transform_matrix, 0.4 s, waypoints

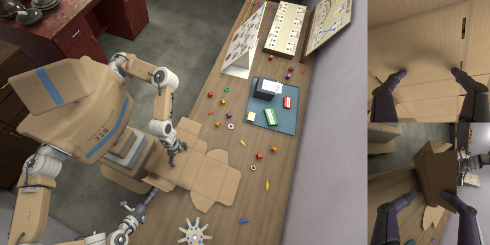R 433 -190 903, 9 83 -55, 21 53 82, 50, tips 0 -34 146, 0 32 146. L 452 31 818, 22 -4 -97, 18 98 0, 95, tips 0 56 146, 0 -56 146. Base. Camera 605 -187 1785, -20 39 -90, 91 41 -3
right matrix: -0.972 0.214 0.094 0.433 0.196 0.526 0.828 -0.190 0.128 0.823 -0.553 0.903; gripper: 0.050; thumb: 0.000 -0.034 0.146; index: 0.000 0.032 0.146
left matrix: -0.959 0.180 0.219 0.452 0.175 0.984 -0.043 0.031 -0.223 -0.003 -0.975 0.818; gripper: 0.095; thumb: 0.000 0.056 0.146; index: 0.000 -0.056 0.146
base: 0.000 0.000 0.000

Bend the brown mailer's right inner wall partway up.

right matrix: -0.996 -0.047 0.075 0.442 0.011 0.775 0.632 -0.133 -0.088 0.630 -0.772 0.926; gripper: 0.052; index: 0.000 0.035 0.147
left matrix: -0.959 0.182 0.218 0.452 0.177 0.983 -0.043 0.032 -0.223 -0.003 -0.975 0.810; gripper: 0.080; thumb: 0.000 0.054 0.146; index: 0.000 -0.054 0.148
